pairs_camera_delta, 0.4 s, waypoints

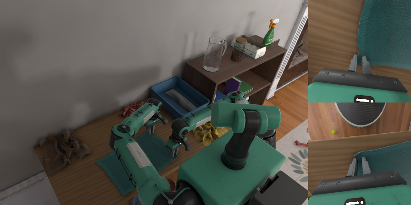R 109 288 1411, -11 77 63, -75 35 -56, 16. L -21 177 1528, -9 78 63, -76 36 -55, 15. Base. Camera 1158, 4 -75 -66

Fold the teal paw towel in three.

R: position x=-3 y=+4 z=-1 rotation rx=-0.5 ry=+0.1 rz=-0.1 grip=-8 | L: position x=-4 y=+4 z=+0 rotation rx=-0.1 ry=+0.0 rz=+0.0 grip=-6 | base forward=+0 left=+0 turn_left=+0.0
